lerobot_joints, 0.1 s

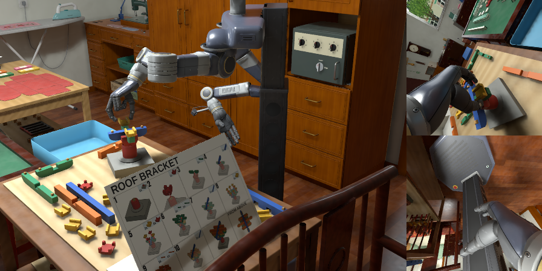R joints -3 -34 9 112 39 -115 77, 85 -82 763, -42 90 -13, -31 -27 -91, 96, tips 15 -12 123, 21 106 124, 4 106 125, -13 107 122, -28 104 102. L joints 58 99 -94 119 56 -99 86, 432 306 989, -11 29 -95, -86 -51 -5, 45, tips 15 -17 124, 24 -77 125, 6 -77 125, -10 -41 64, -21 -39 59. Torso joints 558. Base. Camera -141 1844 1606, 16 -90 -40, -99 -16 -3
{"right_j1.pos": -3.0, "right_j2.pos": -34.2, "right_j3.pos": 8.8, "right_j4.pos": 112.1, "right_j5.pos": 38.8, "right_j6.pos": -114.9, "right_j7.pos": 76.9, "right_grip.pos": 100, "right_thumb_x.pos": 15.0, "right_thumb_y.pos": -12.0, "right_thumb_z.pos": 123.1, "right_index_x.pos": 21.1, "right_index_y.pos": 105.7, "right_index_z.pos": 124.2, "right_middle_x.pos": 4.0, "right_middle_y.pos": 106.3, "right_middle_z.pos": 125.3, "right_ring_x.pos": -12.5, "right_ring_y.pos": 106.7, "right_ring_z.pos": 121.6, "right_little_x.pos": -28.1, "right_little_y.pos": 104.4, "right_little_z.pos": 102.2, "left_j1.pos": 57.6, "left_j2.pos": 99.2, "left_j3.pos": -93.7, "left_j4.pos": 119.4, "left_j5.pos": 56.2, "left_j6.pos": -99.3, "left_j7.pos": 85.9, "left_grip.pos": 47, "left_thumb_x.pos": 14.9, "left_thumb_y.pos": -16.5, "left_thumb_z.pos": 124.5, "left_index_x.pos": 23.6, "left_index_y.pos": -76.6, "left_index_z.pos": 125.1, "left_middle_x.pos": 6.5, "left_middle_y.pos": -76.9, "left_middle_z.pos": 125.3, "left_ring_x.pos": -9.7, "left_ring_y.pos": -40.8, "left_ring_z.pos": 64.4, "left_little_x.pos": -21.1, "left_little_y.pos": -38.7, "left_little_z.pos": 59.0, "t1.pos": 557.6, "forward.pos": 0.0, "left.pos": 0.0, "turn_left.pos": 0.0}

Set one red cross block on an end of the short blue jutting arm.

{"right_j1.pos": -3.0, "right_j2.pos": -34.2, "right_j3.pos": 8.8, "right_j4.pos": 112.1, "right_j5.pos": 38.8, "right_j6.pos": -114.9, "right_j7.pos": 76.9, "right_grip.pos": 100, "right_thumb_x.pos": 14.9, "right_thumb_y.pos": -12.0, "right_thumb_z.pos": 123.1, "right_index_x.pos": 21.1, "right_index_y.pos": 105.6, "right_index_z.pos": 124.3, "right_middle_x.pos": 3.9, "right_middle_y.pos": 106.3, "right_middle_z.pos": 125.3, "right_ring_x.pos": -12.6, "right_ring_y.pos": 106.7, "right_ring_z.pos": 121.6, "right_little_x.pos": -28.2, "right_little_y.pos": 104.3, "right_little_z.pos": 102.2, "left_j1.pos": 62.4, "left_j2.pos": 99.4, "left_j3.pos": -91.5, "left_j4.pos": 123.2, "left_j5.pos": 53.5, "left_j6.pos": -94.8, "left_j7.pos": 84.0, "left_grip.pos": 48, "left_thumb_x.pos": 15.0, "left_thumb_y.pos": -16.6, "left_thumb_z.pos": 124.5, "left_index_x.pos": 23.6, "left_index_y.pos": -76.4, "left_index_z.pos": 125.1, "left_middle_x.pos": 6.4, "left_middle_y.pos": -76.9, "left_middle_z.pos": 125.3, "left_ring_x.pos": -9.8, "left_ring_y.pos": -41.1, "left_ring_z.pos": 65.3, "left_little_x.pos": -20.8, "left_little_y.pos": -38.6, "left_little_z.pos": 58.9, "t1.pos": 557.6, "forward.pos": -0.1, "left.pos": 0.0, "turn_left.pos": 0.0}
